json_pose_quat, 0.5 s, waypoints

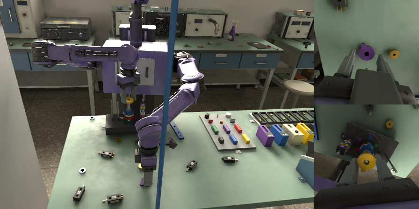R 300 -16 160, 0 0 -100, 62 -78 0, 43. L 643 79 34, 0 0 -100, -99 -11 0, 55. Base. Camera 1261 72 698, -86 4 -51, 1 100 5
{"right": {"position": [0.300, -0.016, 0.160], "rotation": [0.001, 0.945, 0.328, 0.000], "gripper": 0.043}, "left": {"position": [0.643, 0.079, 0.034], "rotation": [0.001, 0.745, -0.667, 0.002], "gripper": 0.055}, "base": [0.000, 0.000, 0.000]}

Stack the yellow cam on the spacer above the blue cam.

{"right": {"position": [0.300, -0.016, 0.120], "rotation": [-0.001, 0.947, 0.322, -0.001], "gripper": 0.033}, "left": {"position": [0.643, 0.079, 0.035]}}
